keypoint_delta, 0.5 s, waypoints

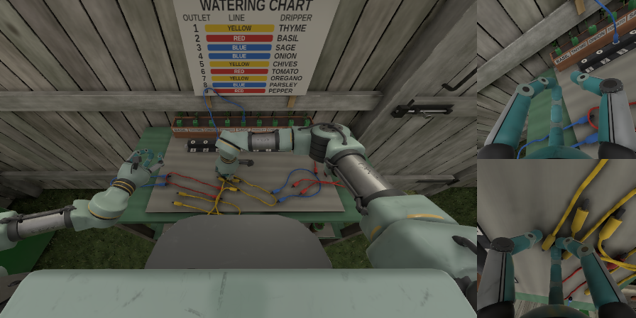R -55 608 376, -12 98 13, -50 5 -86, 17, tips 0 -34 147, 5 3 147, -8 3 146. L -332 474 379, 9 22 97, 100 0 -10, 17, tips 0 34 146, 8 -5 147, -6 -3 146. Base. Head 0 53. Camera 636, 0 80 60, 100 0 0

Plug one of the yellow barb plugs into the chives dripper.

R499497500503499504498499495t500501499i508507502m503499498 L500500501495501500504501499t500501499i499500499m501500500 B500500500 E500500
